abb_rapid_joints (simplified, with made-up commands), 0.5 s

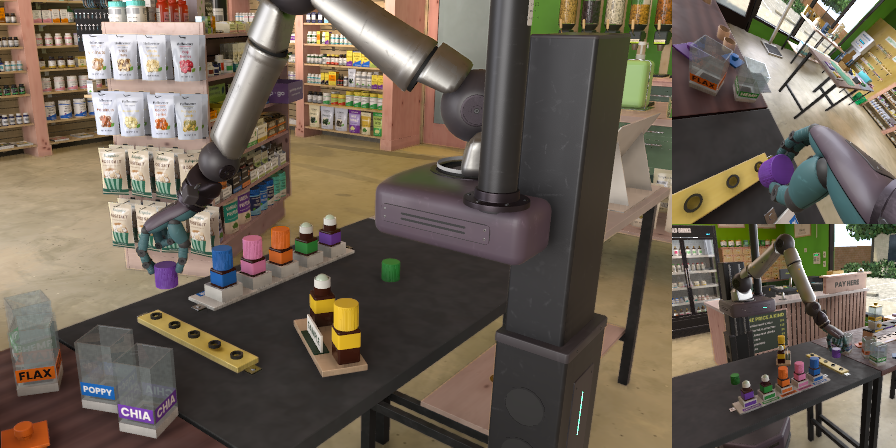R joints -28 57 -6 94 -51 -14 44, 569 263 121, 0 0 -100, 81 59 0, 35, tips 15 21 124, 24 72 125, 6 71 125, -9 41 58, -21 40 53. Torso joints 832. Base. Camera -442 946 582, 62 -73 -30, -76 -65 0
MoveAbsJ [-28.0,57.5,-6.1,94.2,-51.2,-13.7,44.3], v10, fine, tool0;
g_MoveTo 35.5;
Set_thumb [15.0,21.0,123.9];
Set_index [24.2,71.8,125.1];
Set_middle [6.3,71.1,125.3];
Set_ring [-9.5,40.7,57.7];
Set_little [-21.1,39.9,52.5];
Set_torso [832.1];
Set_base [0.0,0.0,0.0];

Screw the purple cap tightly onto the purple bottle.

MoveAbsJ [-6.6,47.7,-2.3,98.3,-102.6,-29.1,63.0], v300, fine, tool0;
g_MoveTo 20.7;
Set_thumb [15.3,31.2,121.9];
Set_index [22.7,66.7,124.1];
Set_middle [6.2,65.8,123.1];
Set_ring [-10.5,41.5,56.9];
Set_little [-21.1,40.9,51.7];
Set_base [-0.2,0.0,0.0];
